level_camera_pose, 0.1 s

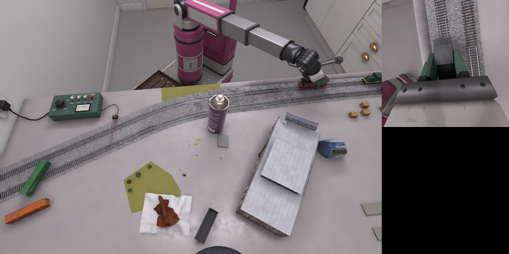R 605 772 716, 67 74 6, 9 0 -100, 35. Camera 832, -2 86 51, 100 2 0
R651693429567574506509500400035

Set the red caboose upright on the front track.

R652694429568574506509500400025
